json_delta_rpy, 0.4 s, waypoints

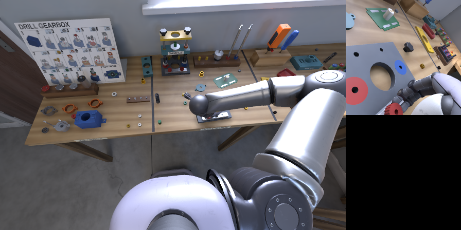R 384 -207 44, 0 1 -100, 32 -95 0, 16, tips 9 23 104, 20 51 105, 5 51 104, -9 35 48. Base. Head -6 63. Camera 112 -7 614, 45 -5 -89, -10 -99 0

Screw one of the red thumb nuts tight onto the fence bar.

{"arm": {"position": {"x": 0.6, "y": 0.8, "z": -0.4}, "rotation": {"roll": -0.2, "pitch": -0.1, "yaw": -64.5}, "grip": 0.02, "thumb": {"thumb_x": 6.0, "thumb_y": 13.0, "thumb_z": -3.0}, "index": {"index_x": -0.9, "index_y": -3.5, "index_z": -0.9}, "middle": {"middle_x": -0.1, "middle_y": -1.7, "middle_z": -0.8}, "ring": {"ring_x": -0.1, "ring_y": 0.0, "ring_z": -0.2}}, "base": {"forward": 0.4, "left": -0.4, "turn_left": 0.0}, "head": {"pan": 0.1, "tilt": -0.2}}
